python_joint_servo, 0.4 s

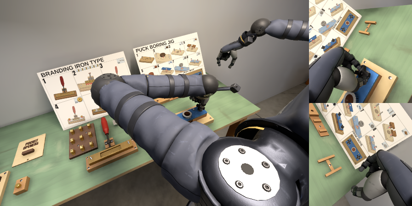R joints 84 74 -83 106 85 -55 8, 538 -330 1029, -1 0 -100, 90 43 -1, 24, tips 15 20 124, 15 74 125, 6 44 74, -10 40 66, -22 39 59. L joints 91 19 -105 122 45 -68 81, 409 -56 958, -1 0 -100, -82 57 1, 3, tips 16 -36 124, 15 -65 124, 7 -43 70, -9 -40 62, -21 -39 56. Torso joints 725. Base. Camera 46 340 1454, 68 -30 -67, -48 -87 -9
right.servo_j([1.471, 1.291, -1.456, 1.852, 1.476, -0.963, 0.133])
right.gripper.move(0.024)
right.move_thumb(0.015, 0.020, 0.124)
right.move_index(0.015, 0.074, 0.125)
right.move_middle(0.006, 0.044, 0.074)
right.move_ring(-0.010, 0.040, 0.066)
right.move_little(-0.022, 0.039, 0.059)
left.servo_j([1.582, 0.324, -1.832, 2.132, 0.793, -1.179, 1.417])
left.gripper.move(0.003)
left.move_thumb(0.016, -0.036, 0.124)
left.move_index(0.015, -0.065, 0.124)
left.move_middle(0.007, -0.043, 0.070)
left.move_ring(-0.009, -0.040, 0.062)
left.move_little(-0.021, -0.039, 0.056)
torso.move(0.725)
base.move(0.000, 0.000, 0.000)

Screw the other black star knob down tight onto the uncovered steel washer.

right.servo_j([1.469, 1.293, -1.456, 1.848, 1.480, -0.960, 0.127])
right.move_thumb(0.014, 0.019, 0.124)
right.move_little(-0.021, 0.040, 0.059)
left.servo_j([1.682, 0.402, -1.930, 2.030, 1.121, -0.688, 0.668])
left.gripper.move(0.000)
left.move_thumb(0.021, -0.076, 0.101)
left.move_index(0.020, -0.035, 0.110)
left.move_middle(0.007, -0.043, 0.066)
left.move_ring(-0.010, -0.040, 0.059)
left.move_little(-0.021, -0.039, 0.054)
